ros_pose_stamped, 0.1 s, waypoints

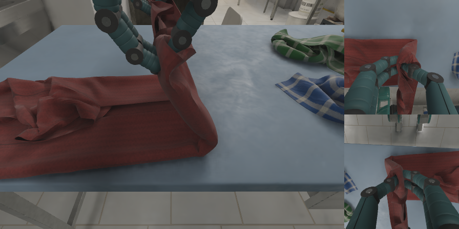R 356 11 972, 0 -10 -100, -9 99 -10, 2, tips 0 -11 146, 12 8 147, -12 9 147. L 548 32 973, 0 -9 -100, 9 -99 9, 1, tips 0 8 143, 12 -11 145, -12 -9 145. Base. Head 0 45. Camera 190 0 1047, 71 0 -70, 0 -100 0
right_pose: {position: {x: 0.3564, y: 0.0106, z: 0.9723}, orientation: {x: 0.047, y: -0.998, z: 0.048, w: 0.001}}
right_gripper: {position: 0.0017}
right_thumb: {thumb_x: 0.0000, thumb_y: -0.0108, thumb_z: 0.1460}
right_index: {index_x: 0.0115, index_y: 0.0075, index_z: 0.1468}
right_middle: {middle_x: -0.0115, middle_y: 0.0085, middle_z: 0.1465}
left_pose: {position: {x: 0.5484, y: 0.0323, z: 0.9731}, orientation: {x: 0.998, y: 0.043, z: -0.004, w: 0.047}}
left_gripper: {position: 0.0011}
left_thumb: {thumb_x: 0.0000, thumb_y: 0.0083, thumb_z: 0.1428}
left_index: {index_x: 0.0115, index_y: -0.0107, index_z: 0.1454}
left_middle: {middle_x: -0.0115, middle_y: -0.0091, middle_z: 0.1447}
base: {forward: 0.0000, left: 0.0000, turn_left: 0.000}
head: {pan: -0.002, tilt: 0.780}

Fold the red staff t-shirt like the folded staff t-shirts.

right_pose: {position: {x: 0.3569, y: 0.0109, z: 0.9716}, orientation: {x: 0.047, y: -0.998, z: 0.048, w: 0.001}}
right_gripper: {position: 0.0000}
right_thumb: {thumb_x: 0.0000, thumb_y: 0.0159, thumb_z: 0.1310}
right_index: {index_x: 0.0115, index_y: -0.0130, index_z: 0.1362}
right_middle: {middle_x: -0.0115, middle_y: -0.0113, middle_z: 0.1367}
left_pose: {position: {x: 0.5485, y: 0.0325, z: 0.9736}, orientation: {x: 0.998, y: 0.043, z: -0.004, w: 0.047}}
left_gripper: {position: 0.0000}
left_thumb: {thumb_x: 0.0000, thumb_y: -0.0099, thumb_z: 0.1327}
left_index: {index_x: 0.0115, index_y: 0.0050, index_z: 0.1378}
left_middle: {middle_x: -0.0115, middle_y: 0.0059, middle_z: 0.1377}
base: {forward: -0.0047, left: 0.0509, turn_left: 0.000}
head: {pan: -0.002, tilt: 0.789}
